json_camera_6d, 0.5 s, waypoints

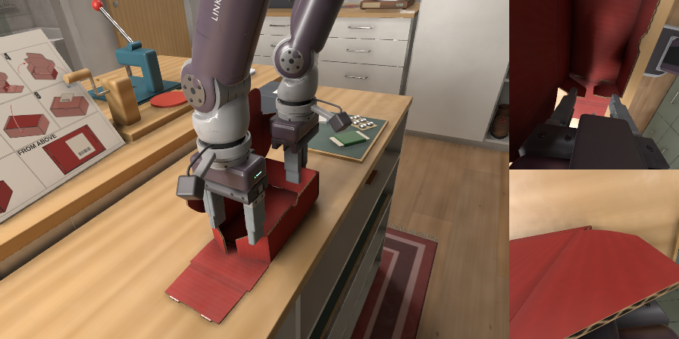R 80 8 642, 6 85 53, 53 -48 70, 12. L -28 85 505, 8 84 54, 83 24 -49, 62. Base. Camera 407, -7 -84 -53
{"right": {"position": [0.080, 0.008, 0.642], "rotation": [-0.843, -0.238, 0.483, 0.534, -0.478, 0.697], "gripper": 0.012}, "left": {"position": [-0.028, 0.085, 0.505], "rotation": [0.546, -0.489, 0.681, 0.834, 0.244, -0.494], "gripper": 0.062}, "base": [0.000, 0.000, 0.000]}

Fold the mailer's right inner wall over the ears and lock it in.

{"right": {"position": [0.081, 0.018, 0.650], "rotation": [-0.844, -0.238, 0.481, 0.533, -0.480, 0.697], "gripper": 0.006}, "left": {"position": [-0.028, 0.092, 0.509], "rotation": [0.547, -0.481, 0.685, 0.835, 0.253, -0.488], "gripper": 0.062}, "base": [0.000, 0.000, 0.000]}
